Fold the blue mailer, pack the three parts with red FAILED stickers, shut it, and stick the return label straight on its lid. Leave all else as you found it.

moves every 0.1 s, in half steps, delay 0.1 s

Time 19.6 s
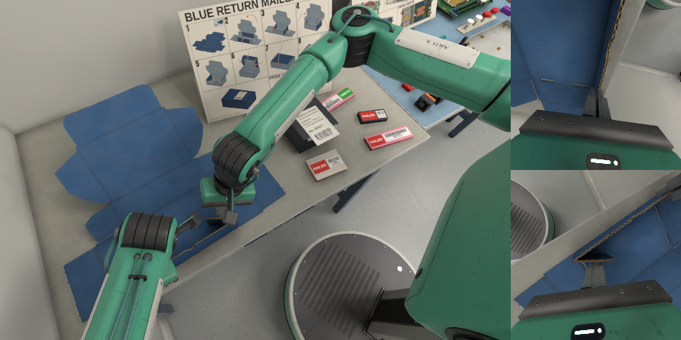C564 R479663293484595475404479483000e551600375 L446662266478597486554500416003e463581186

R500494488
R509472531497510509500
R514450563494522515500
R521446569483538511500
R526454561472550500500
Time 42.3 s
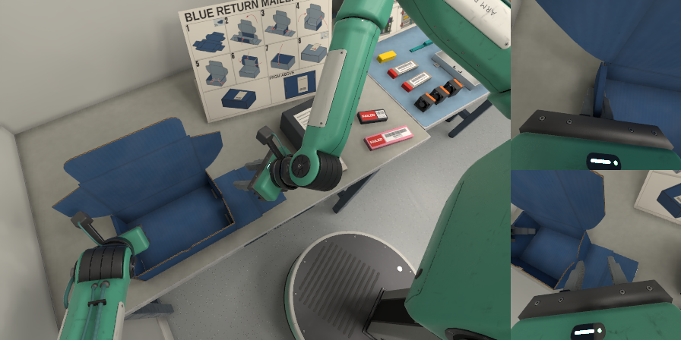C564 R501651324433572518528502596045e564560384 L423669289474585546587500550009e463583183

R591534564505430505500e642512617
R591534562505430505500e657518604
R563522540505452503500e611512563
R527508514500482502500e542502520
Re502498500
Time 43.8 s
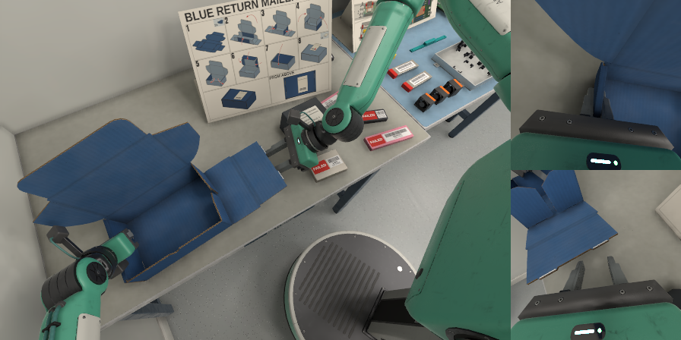C564 R507660332429570491488500599045e588575405 L422669289493582557583473548009e464589180

R469484485498516500500e472536488 L503506504496500515500
R478476487496522499500e471516486 L503506504491500522500
R479472485493530497500e463502482 L503506504490498524500
R479470483489536496500e455498473 L503508504490500524500
R479470481485540494500e455500471 L502508502490500524500
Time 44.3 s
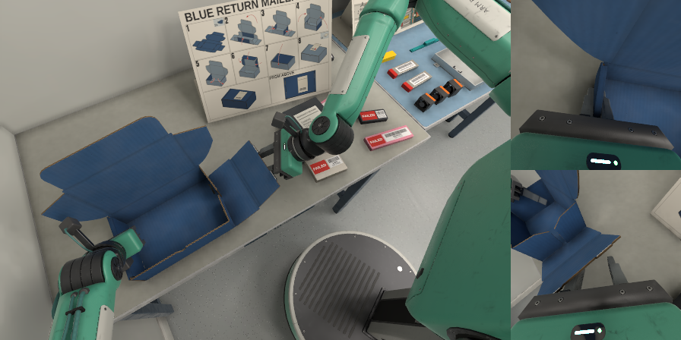C564 R499654327430571505512505599045e579579401 L423669289479585549586493550009e463583183

R474470480479544493500e455500471 L502508502491500522500e498508511
R470468476472546492500e459504470 L502508502495500517500e495518507
R465468471468546493500e461510472 L502508502498500512500e497514505
R461472472467548495500e461516472 L502508502498500512500
R457476472467544499500e463522472
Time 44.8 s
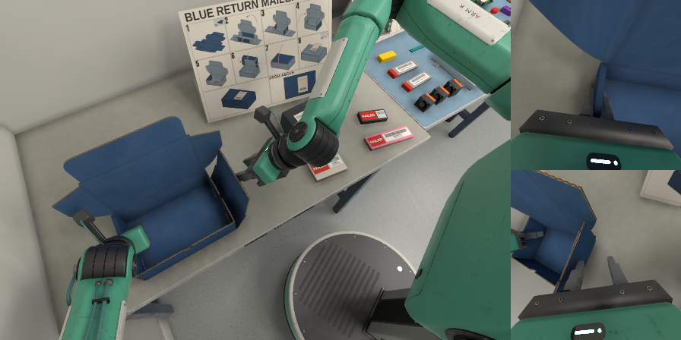C564 R490646320440579514554527580045e567581392 L423669290472585545587503549009e463583184

R455484471470538503500e465526471 L500508500498498511500
R455500471477530510500e467534471 L500508500499498508500
R457516474484520515500e472540474 L500508500501498506500
R473514486492510511500
hold
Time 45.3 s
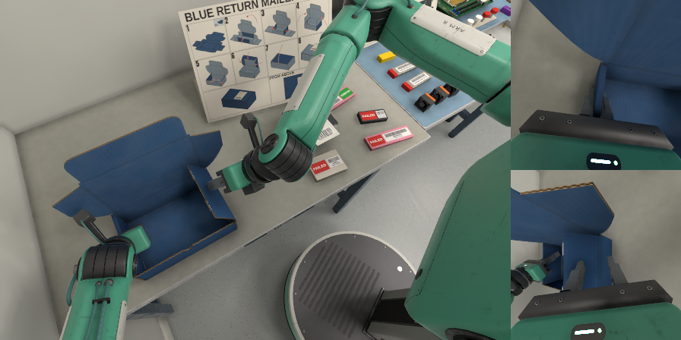C564 R479647313438577513569545557045e559589386 L423669290472585545587502550009e463583184

hold
hold
R487516496500502502500
R474532492498506502500
R477538494502510500500
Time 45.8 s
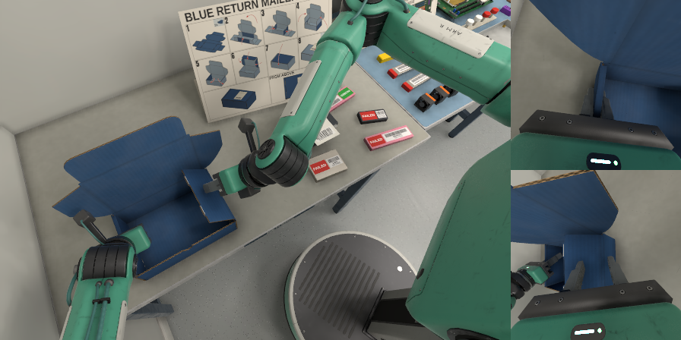C564 R476650312437577514569547555045e557592384 L423669290472585545587502550009e463583184

R484534499507512495500
R492532501512510488500
R497530505517508481500e467492459
R497532505518508475500
R499530506518508471500
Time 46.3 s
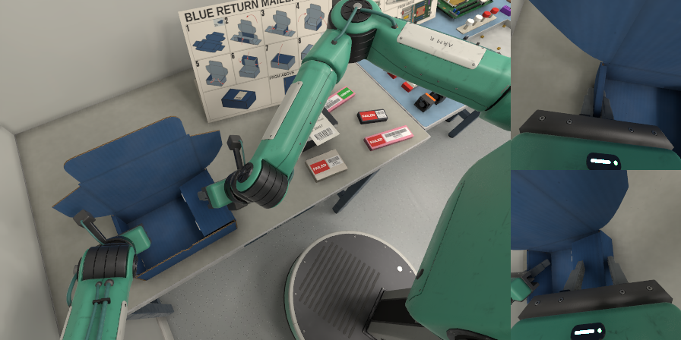C564 R473658312450582529580530553046e549592373 L423669289472585545587502550009e463584184

R503528506518506471500
R506530509516506473500
R508536515510504472500
R511538518504502475500
R508526513501502484500
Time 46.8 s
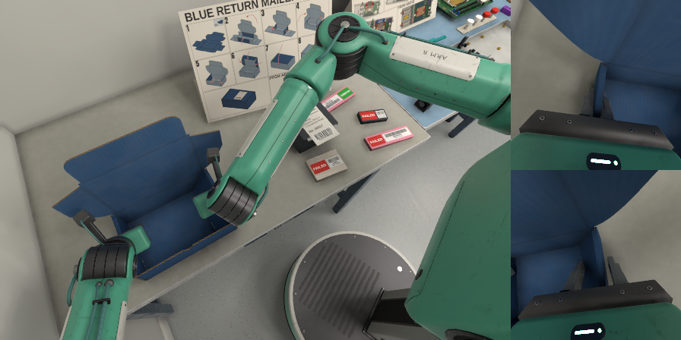C564 R474667315474588541586502551046e544595364 L423669289472585545587502550009e463584184

R505508505
hold
hold
R507500505500500500460 L498504502502498502500
R509500507500500500460 L498502502504498499500
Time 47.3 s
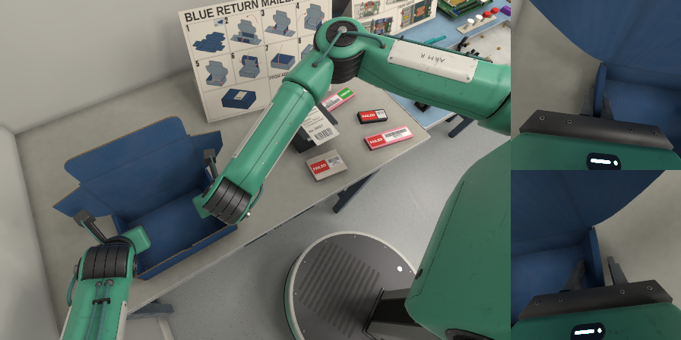C564 R475668315476588541586500550036e544596364 L423669290472585546587501550009e463584184

R509498505500500500465 L498500502
hold
L500500502504500501500
hold
hold
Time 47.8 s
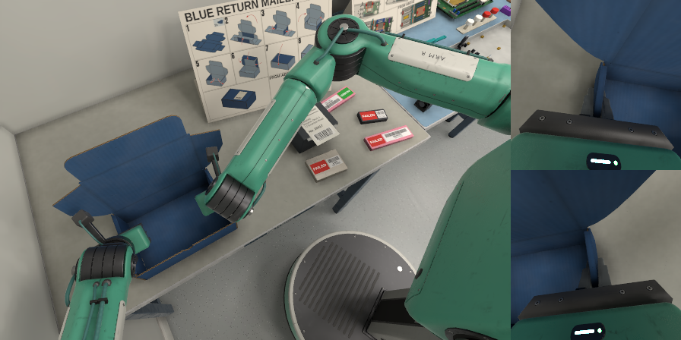C564 R476668316476588541587500550009e544595365 L423669290473585546587500550009e463584184

R500512500500500500508
R502524500
R502532500
R500534500
R500536502
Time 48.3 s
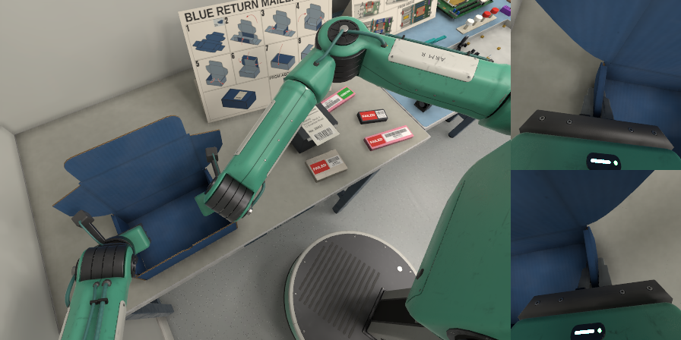C564 R476669316478590538587500550010e544597365 L423669290473585546586500550009e463584184

R498536502
R499528504
R499516504
R499508504
R499502504
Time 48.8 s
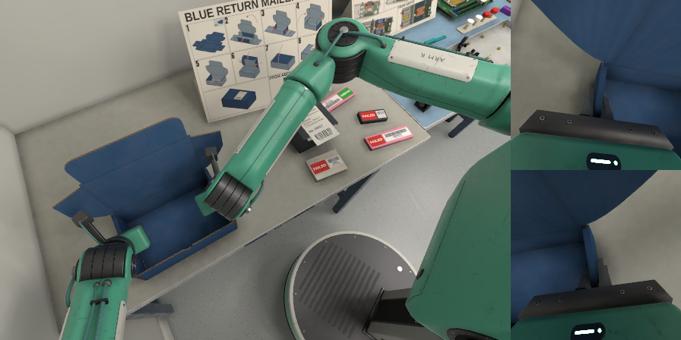C564 R476670315479590537587500550010e545597366 L423669290473585546586500550009e463584184

R499500504
L500502502502500502500
hold
hold
R530502525 L532502523
R563502549 L564500546
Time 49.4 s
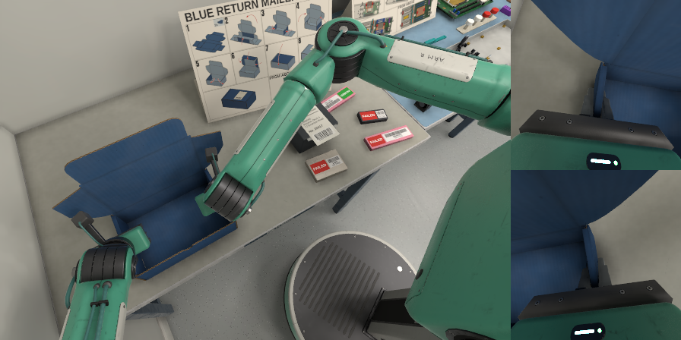C564 R477670316478590538587500550010e546597368 L423669290473584547586500550009e463584184

R579502560e540484562 L582500556500500500500e488502538
R579502560 L582498556e489504542
R578504556 L581498552e489506544
R571504551 L574496547e490502548
R546504535 L549496531e493500533
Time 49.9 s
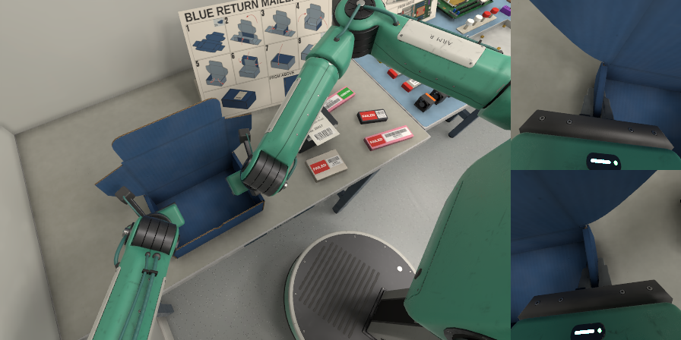C564 R497669330477590538587501550010e559593386 L443669304472584547586501551009e460585195

Le498504511
hold
hold
hold
R497504505 L500498502 B499501499
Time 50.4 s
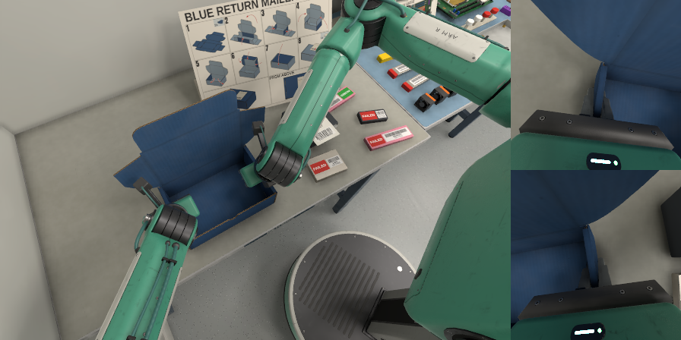C564 R500669333478590538586500550010e561593387 L447669307472584547586500551009e460585196

R493504505 L496498501 B497501498
R487504506507498505500 L492496499500498500500 B494502496
R483504507507496505500 L488496498 B492502494
R479504507 L486498498500498500500 B490503492
R477504508507496503500 L484500499498496500500 B489504491
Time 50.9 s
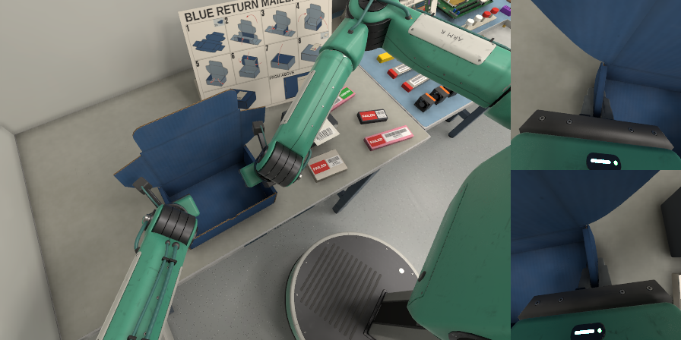C564 R500669333478589539587500550010e565593384 L447668307472583547586500550009e461585196

R473504510505496503500 L482498499498496500500 B488504490
R471504509505496503500 L479498497500496498500 B487504490
R471504511507496503500 L478498500500496500500 B486504489
R471504509507496503500 L477498498500496500500 B485505488
R471504509505496503500 L477498498498496500500 B486505489
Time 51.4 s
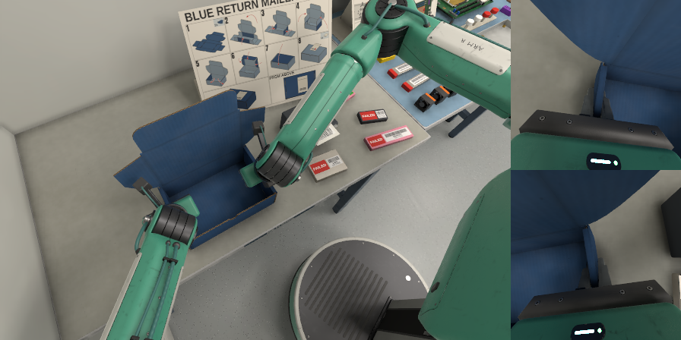C564 R500669333478589539586500550010e573593378 L447669307472584547586500550009e463586195

R473504508505496503500 L479498497498496500500 B487504489
R477504508507496503500 L482498499e499492508 B487504490
R479504507 L484498499500498498500 B488504491
R483504507507496503500 L489498496500498498500 B490503492
R488506504 L493498497498498498500 B493502494
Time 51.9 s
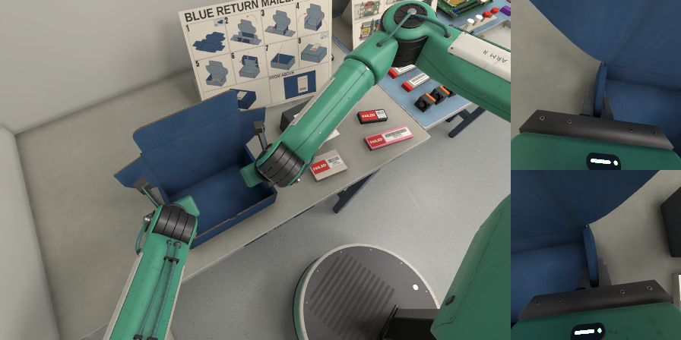C564 R500669333477589539586500550010e580593372 L447669307472583548586500550009e465585195

R493506505 L496498501 B495501496
R497506505 B497501498
hold
L504498497
hold
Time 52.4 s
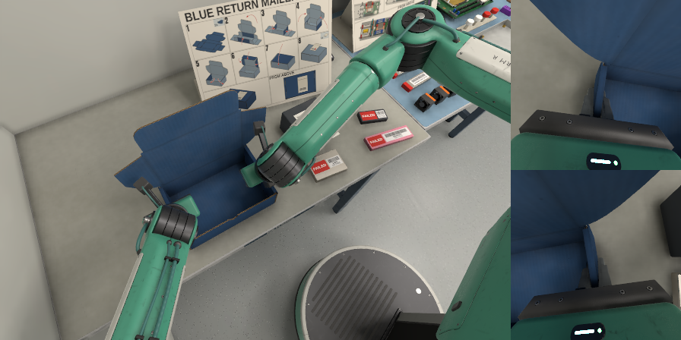C564 R500669333477589539586500550010e581593370 L448669307472584547586500550009e466585196

hold
R502498500500500500531 L502498500500500500531
hold
hold
hold
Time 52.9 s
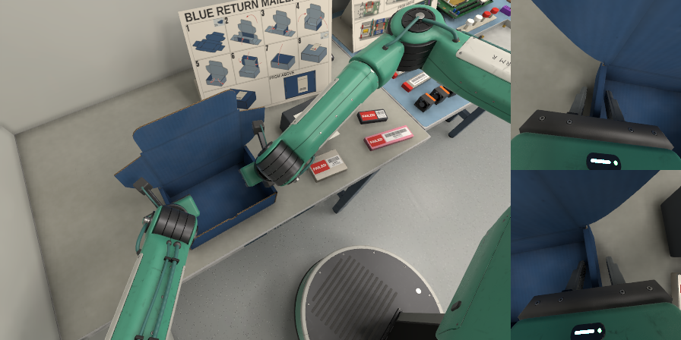C564 R500669333478590538586500550041e581593370 L447669307472584547586500551040e466585195

hold
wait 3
L504498499
L506498501
hold
hold
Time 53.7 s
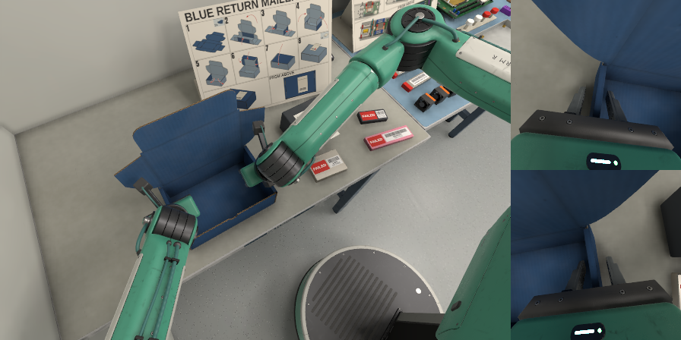C564 R500669332478590538586500550041e581593370 L448669307472584547586500550040e466585195

L502498500
R502494500 L502494500
R502482500e498486498 L502482500e499484504
R502466502e500468498 L502464500e499468506
R504454501e500456498 L504452499e499456506
R504446499e500454500 L504446499e498452502
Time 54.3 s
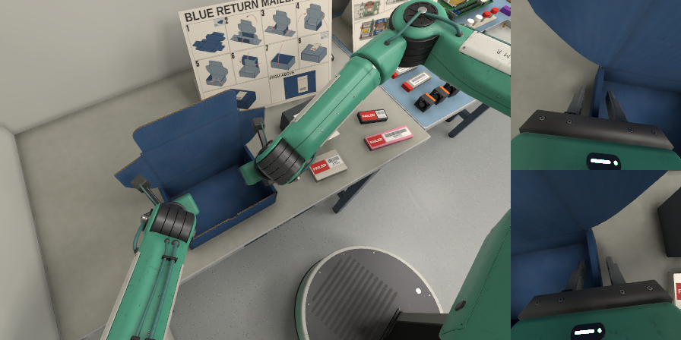C564 R500664333478590538586500550041e581587370 L448663307472584547586500550040e466578195

R502442500e500452500 L502442500e500452502
R502450502e500458500 L502450500e498456502
R502456502e500460500 L504456499e499460506
R502454500e498458498 L502454502e499458506
R502456500e498458498 L502454500e499458506
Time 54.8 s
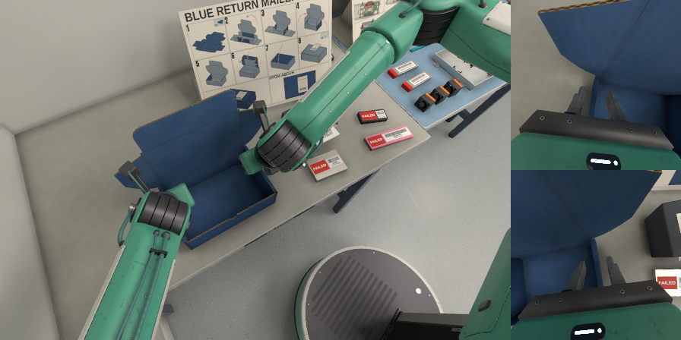C564 R500650333478590538586500550041e581574370 L448649307472584547586500550040e466565195

R504456499e498460498 L504456499e499458506
R504462499e498464498 L504462499e499462508
R502474500e498474498 L504474499e497470509
Re497492496
hold
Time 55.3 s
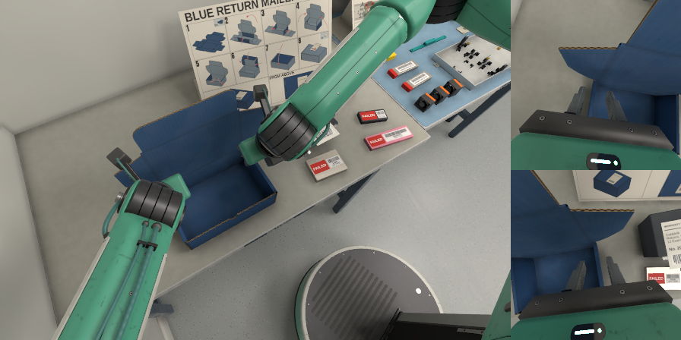C564 R500641333477589539586500550041e581565370 L448640307472584547586500550040e466556196

hold
Re500500500 L502496502e501508504
hold
R514496502500500500540 L501496496500506500500
R550498506500504500540 L494498477498528500500
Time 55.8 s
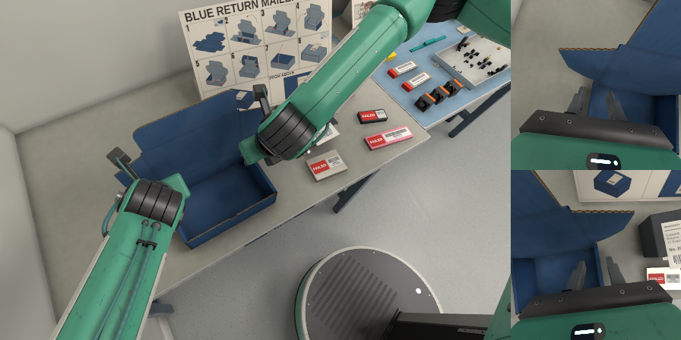C564 R501641332477589539586500550041e581565371 L448641307473584548587500550040e466557195

R587502512502506502540 L489500457494548503500
R603502514502506502540 L486498452494556503500
R605502513500506500530 L486500452496556503500
R603506514500508500500e555498538 L484500454496558503500e504536459
R601510512502508500500e554498534 L484498452494562501500e507556467
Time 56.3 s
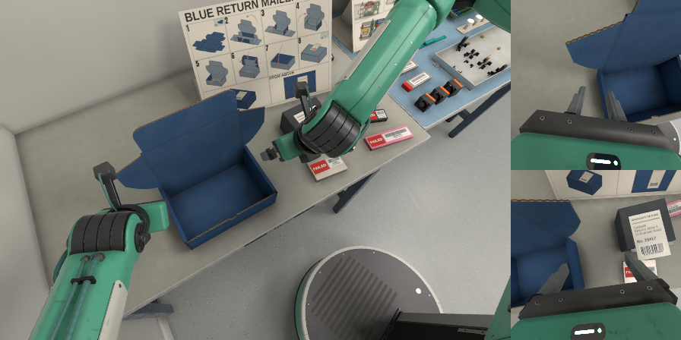C564 R524642336479589540589501546110e596565382 L444641295494585552600503506040e468559182

R599512510502506500500e553504530 L484494450494566501500
R596520507502506500500e549512525 L485488458494568503500
R590532504502506500500 L487480470494568503500
R565560502 L491474483494564503500
R535578503500504500500 L489464498496560503500
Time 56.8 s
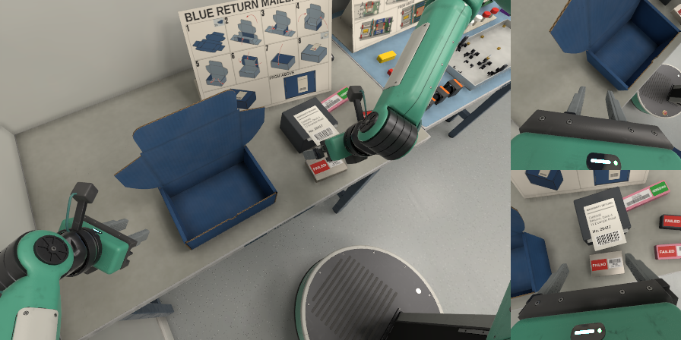C564 R550649338480588543591500541110e608570388 L439638284524588541584502446040e467565183

R514558502 L489456510494560503500
R506520499 L491448518494562503500
L496460513496542503500
L501484504
hold
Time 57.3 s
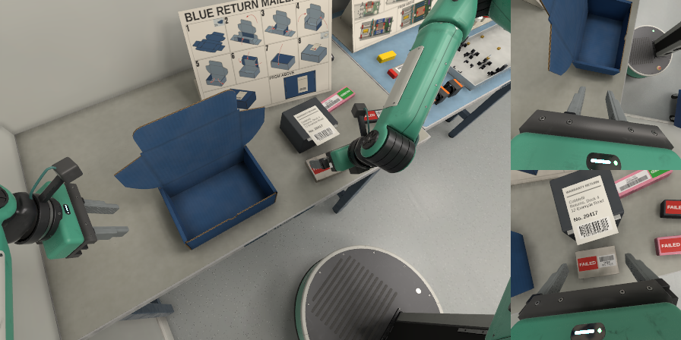C564 R552659338481588543592500539110e609575387 L436628286538590522551500414040e465563196

hold
R500522498e489506494 L502498500500500500500
R499546496e486524490
R500548498e490530489
R502540500
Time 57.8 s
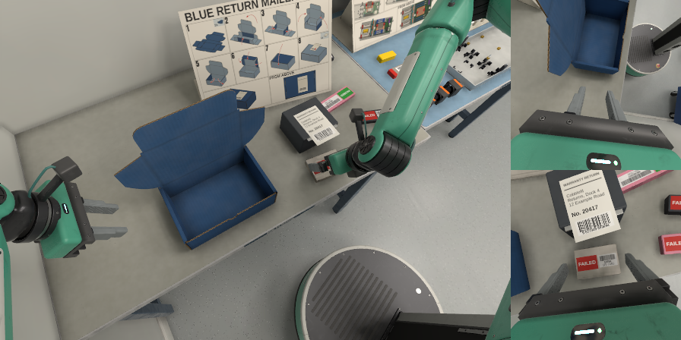C564 R552665337481588543592500539110e607579386 L436628286538590522551500414040e465564196

R504532499500500500500
R504524499
R502512500
R502504500
R502502500
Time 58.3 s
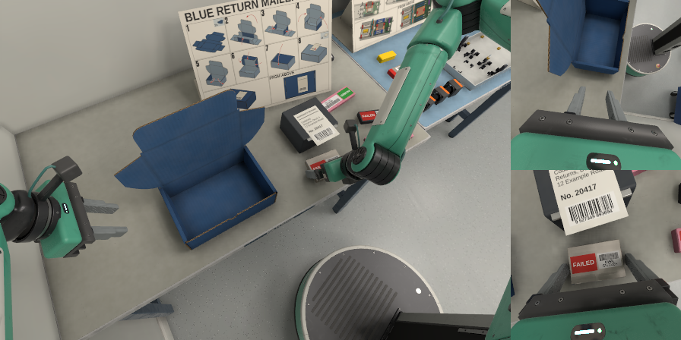C564 R552672337482588543592500539110e607583385 L436628286538590522551500414040e465564196

hold
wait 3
R504498501
hold
hold
hold
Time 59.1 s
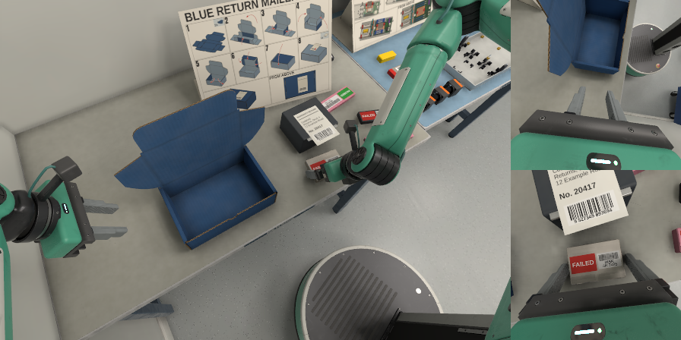C564 R552672337482588543592500539110e607583385 L436628286538590522551500414040e465564196

R504498499500500500495
hold
R502500500500500500495
hold
R502498500500500500495
hold
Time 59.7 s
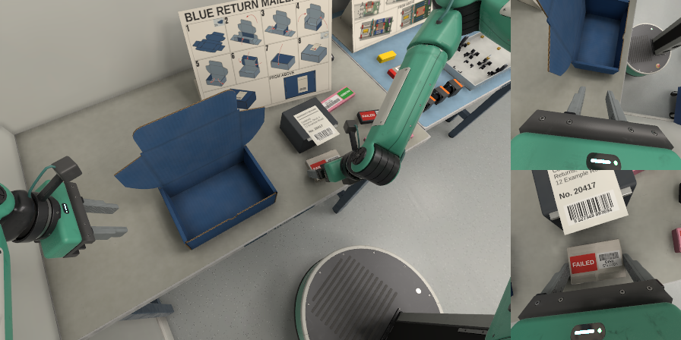C564 R552672337482588543592500539100e607583385 L436628286538590522551500414040e465564196

R502498500500500500495
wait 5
R509482491
R520450472
R521418466e490464504
R516398471e488448504
R496400476e482446499
